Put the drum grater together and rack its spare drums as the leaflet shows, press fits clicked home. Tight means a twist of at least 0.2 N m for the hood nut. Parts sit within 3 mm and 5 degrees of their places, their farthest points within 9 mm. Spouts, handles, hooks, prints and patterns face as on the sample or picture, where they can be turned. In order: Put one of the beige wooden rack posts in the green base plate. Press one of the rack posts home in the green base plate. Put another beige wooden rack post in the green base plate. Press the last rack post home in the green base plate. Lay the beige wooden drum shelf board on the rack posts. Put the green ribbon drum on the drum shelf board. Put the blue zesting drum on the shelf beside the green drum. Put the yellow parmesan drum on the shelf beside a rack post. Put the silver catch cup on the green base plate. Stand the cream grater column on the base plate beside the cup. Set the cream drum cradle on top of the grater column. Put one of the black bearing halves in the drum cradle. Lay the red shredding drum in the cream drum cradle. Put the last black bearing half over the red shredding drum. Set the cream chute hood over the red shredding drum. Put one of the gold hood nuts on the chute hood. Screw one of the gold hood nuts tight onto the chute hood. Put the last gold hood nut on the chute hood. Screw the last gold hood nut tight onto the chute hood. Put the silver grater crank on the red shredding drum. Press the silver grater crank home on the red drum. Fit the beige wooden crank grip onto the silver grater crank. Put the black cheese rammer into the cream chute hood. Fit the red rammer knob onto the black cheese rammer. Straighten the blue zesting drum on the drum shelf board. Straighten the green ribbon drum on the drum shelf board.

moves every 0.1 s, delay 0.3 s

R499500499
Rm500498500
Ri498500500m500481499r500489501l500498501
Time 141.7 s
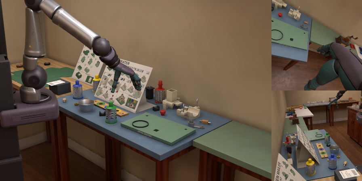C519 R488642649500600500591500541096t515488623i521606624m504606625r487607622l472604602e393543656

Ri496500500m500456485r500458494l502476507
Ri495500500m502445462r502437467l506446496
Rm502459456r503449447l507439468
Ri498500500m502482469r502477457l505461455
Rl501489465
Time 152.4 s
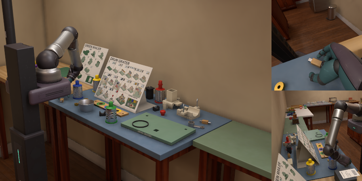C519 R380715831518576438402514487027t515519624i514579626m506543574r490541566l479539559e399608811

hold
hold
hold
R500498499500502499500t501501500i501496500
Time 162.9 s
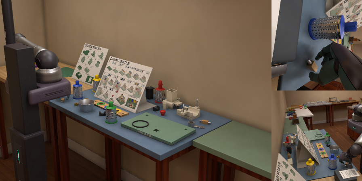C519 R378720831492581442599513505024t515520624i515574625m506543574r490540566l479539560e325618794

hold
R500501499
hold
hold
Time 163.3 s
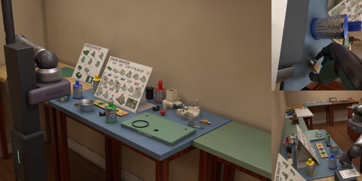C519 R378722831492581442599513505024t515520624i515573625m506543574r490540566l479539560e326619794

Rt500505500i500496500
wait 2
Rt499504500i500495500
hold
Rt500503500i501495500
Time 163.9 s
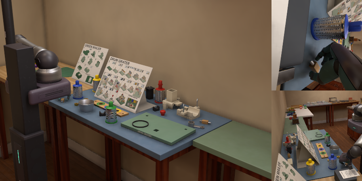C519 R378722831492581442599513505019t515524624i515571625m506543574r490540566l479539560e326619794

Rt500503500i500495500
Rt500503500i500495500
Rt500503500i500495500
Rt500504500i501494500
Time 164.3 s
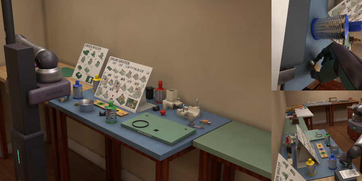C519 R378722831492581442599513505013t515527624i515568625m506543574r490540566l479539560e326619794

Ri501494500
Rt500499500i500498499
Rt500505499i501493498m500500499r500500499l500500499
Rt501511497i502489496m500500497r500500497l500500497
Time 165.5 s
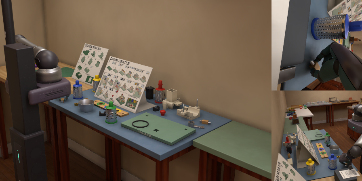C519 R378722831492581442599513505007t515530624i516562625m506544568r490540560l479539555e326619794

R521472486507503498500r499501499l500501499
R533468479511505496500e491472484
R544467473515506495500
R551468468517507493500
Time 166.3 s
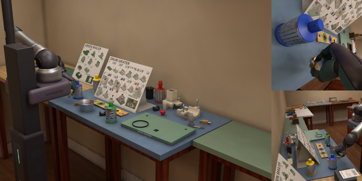C519 R396707821494592461600506498008t515531624i516562626m507545565r490541558l478541553e323604787

R559484463519508492500t502508498i501492497m500500499
R559490463519508492500t501506498i500494498
R559495463519508493500t502508498i501493498l500500499
R560498463519508493500t501509498i501491498m500500499r500501499
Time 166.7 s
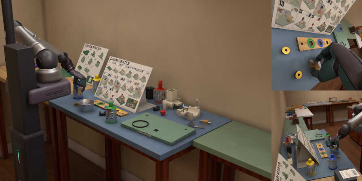C519 R415699811499598483599499490008t515531624i516562625m507545565r490542558l478541552e326595785

R560499462518507493500t501511497i502490497
R561500462518507493500t501511497i502488496m500500499r500501499
R560500462518508492500t501513496i502486495l500501499
R560499463519508492500t501511497i501489496m500500499r500500499
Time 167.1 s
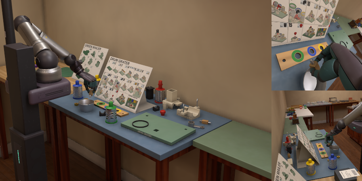C519 R435698800506600503598495480007t516531624i515562626m507545564r490543557l478541552e340588793

R559499463519508492500t501512496i502488496
R559499463520508493500t501508498i501492498
R560500463520508493500t501505499i501495499
R559500463520508493500t500505499m500500501r500500501l501499501e600506482
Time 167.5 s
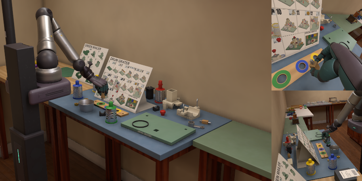C519 R455699788515596522595492471007t516531624i515561625m507545563r490543556l478542551e376578798

R559501463519507493500t500506499i501493498e590514479
R558503463519507493500e582520476
R557505464519507493500t501505498i501494498m500500501e577524472
R557507464519508494500t501507498i501493498e570526470
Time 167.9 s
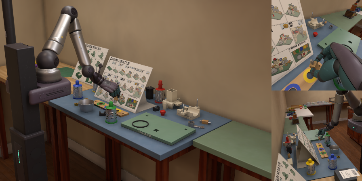C519 R474698778525588541592492461008t515531624i516562626m507545563r490543557l478541551e410578793

R556508464518508494500t501506498i501494498
R556508465518508494500
R553510466517507493500t501508498i501492498
R549511469516507494500t501506499i501494499e545530467
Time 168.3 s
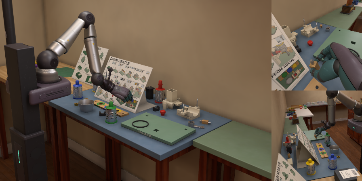C519 R494700767535576555587495452008t516531624i516562625m507545564r490543557l478541552e434586784

R540513474513505495500t501507498i501492498m500500499e536530473
R529515482510504496500t501509498i501490497r500500499
R517514489t501510497i501489496
R508512494503502499500t501506499i501494498
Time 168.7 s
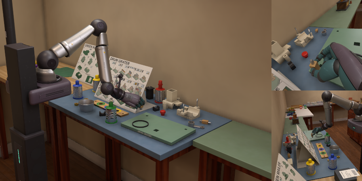C519 R511703757544562565583499445007t516531624i516562626m507545564r490543557l478541552e450596772

R502508497t501505499
Rm500500501r500500501
Rt500505499l500500501
R499500500
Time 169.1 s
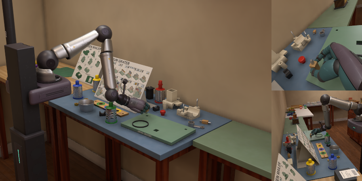C519 R515707754547557567582500443008t516531624i516562625m507545563r490543556l478541552e454602769

hold
hold
hold
hold
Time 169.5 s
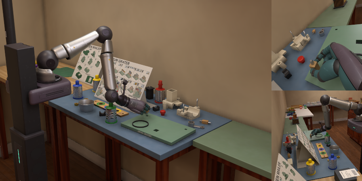C519 R515708754547557567582500442008t515530624i516562625m507544564r490543558l478541552e454602769

R499499500
hold
R498499500
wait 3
R500500500
R500502499500501500500t501506498i500495499m500500501r500499500
R501504499500502500500
R501505499500503501500
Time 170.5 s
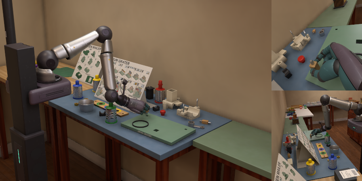C519 R515708755547557567582500442008t515530624i516562625m507544564r490543558l478541552e454602769

R501506499
R500506499500502500500
R500507499
R499507499
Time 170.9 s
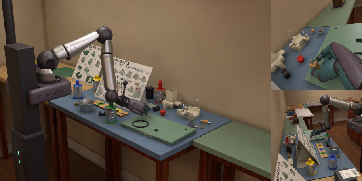C519 R516710755548558566580501440007t515531624i515563626m507544565r490542558l478541552e454603770

R499508500i501493498
R499508500t499506499i501491498m500500499r500501499
R499508500t499508498i502490497l501500499
R499498499t499509498i502489497m500501498
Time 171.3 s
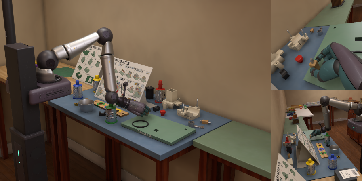C519 R516712754549557565580500440007t517532623i515563626m507544565r490542558l478541552e455605770

Rt499510497i502488496r500500499l500501499
R499496500
hold
hold
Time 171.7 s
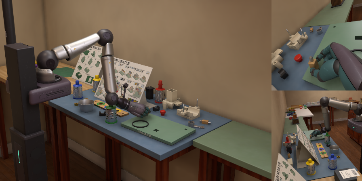C519 R516713754549558565580500440007t516531624i516562625m507545563r490543557l478541551e455606769

hold
R499499500500501500500t501507498i501494498r499501499
R498498500499502500500t500505499i500495499r499500500
R498498500499505499500m500499501r500500501l501499501
R497498501498508498500m500499502
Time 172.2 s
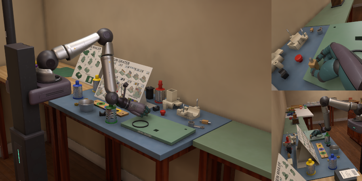C519 R516712754549558565580500440007t515531624i516561625m507545563r490543556l478542551e455605770

R497499501498509497500
R498499501498508497500
R498500500
R499501500499503500500t501506498i501494498
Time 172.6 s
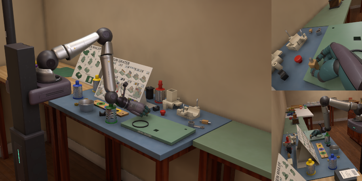C519 R516712754554558561576499435007t515531624i515562626m507544564r490543557l478541552e453605772

Rr500499501
hold
Rt501505499
Ri501495499
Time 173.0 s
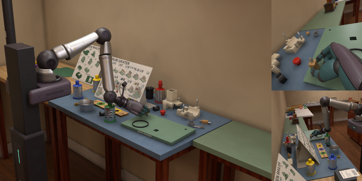C519 R515712755558558557572496431007t515531624i515562625m507544565r490543557l479541552e452605774

R499500499500500499500
R499502499500501498500
R499504499
R499508501501501499500
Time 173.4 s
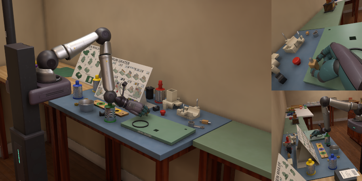C519 R516712755558558557572496431008t515531624i516562625m507544565r490542558l479541552e452605775

R498513503
R501501501500500500500t501507498i501493498
hold
Rr500501499
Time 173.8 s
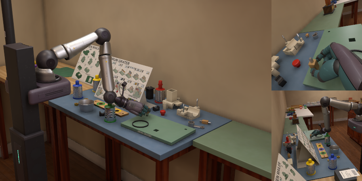C519 R516711753561556556571494430007t515531624i516562626m507544565r490542558l479541552e453606775

Rt501506499
hold
Ri500494498
R498501503
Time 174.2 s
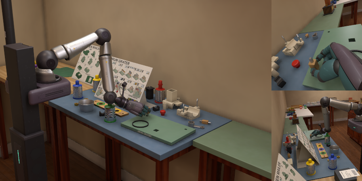C519 R517711753561556556571494430007t515531624i516562625m507544565r490542558l479541552e452606775

R497501504500500501500
R496503505500501501500i501494499
R496503503
R496505501
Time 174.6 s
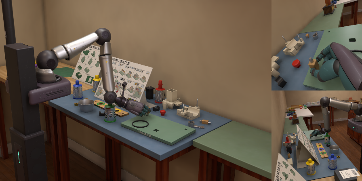C519 R517711754561557556571494430007t515531624i515562625m507544565r490543557l479541552e452606775

R497507500
R497510501i501493498r500499501
R497512502
R497513504i501494498
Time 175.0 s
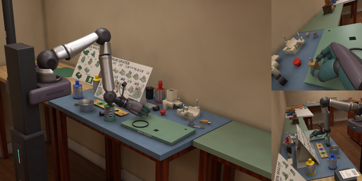C519 R516712755561557555570494429007t515531624i515562626m507544565r490543557l479541552e452606776

R500508502i501493498
R499499500t500508498i501492498r499501499
Rt500509498i501491498m500500499r499501498
Rl500501499
